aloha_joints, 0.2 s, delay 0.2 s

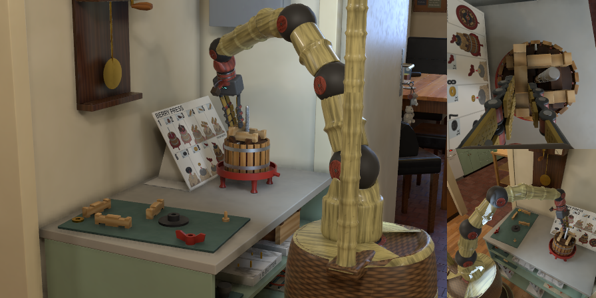R joints 27 22 17 71 -21 61 71, 622 -406 232, 0 -36 -93, -100 -1 0, 19. Torso joints 75. Base. Camera -570 1663 715, 50 -83 -24, -86 -52 0
[0.480, 0.389, 0.294, 1.245, -0.371, 1.060, 1.237, 0.15, 0.075, 0.000, 0.000, 0.000]

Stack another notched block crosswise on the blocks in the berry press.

[0.480, 0.392, 0.292, 1.241, -0.370, 1.063, 1.236, 0.26, 0.075, 0.000, 0.000, 0.000]
